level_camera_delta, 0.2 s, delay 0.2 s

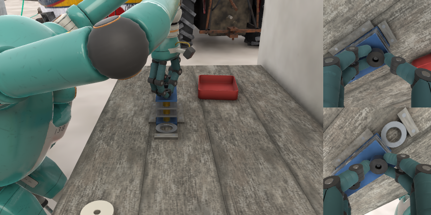R 9 287 738, -1 100 4, -62 2 -78, 17, tips 0 -17 145, 12 17 146, -12 17 146. L 12 287 859, -1 100 -4, 62 4 78, 17, tips 0 17 144, 12 -17 146, -12 -17 146. Base. Camera 385, -1 42 91, 100 2 0

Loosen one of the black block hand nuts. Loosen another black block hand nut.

R501500498500516500505t500496500i500503500m500503500 L501500499500515499505t500503500i500497500m500496500 B500500500
